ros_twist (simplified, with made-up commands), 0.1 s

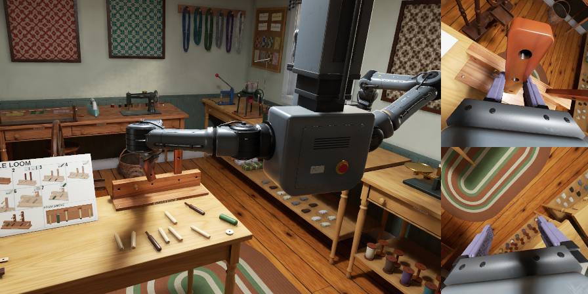R 383 -508 382, 14 5 -99, 91 -41 10, 94. L 623 484 209, 64 12 -76, 42 -88 22, 39. Base. Camera -930 682 836, 89 -33 -33, -33 -94 6

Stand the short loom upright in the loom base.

right_twist: {linear: {x: 0.000, y: 0.000, z: 0.000}, angular: {x: 0.00, y: 0.00, z: 0.00}}
right_gripper: {position: 0.094}
left_twist: {linear: {x: 0.074, y: -0.048, z: 0.060}, angular: {x: 0.44, y: -0.29, z: -0.39}}
left_gripper: {position: 0.000}
cmd_vel: {linear: {x: 0.000, y: 0.000}, angular: {z: 0.00}}
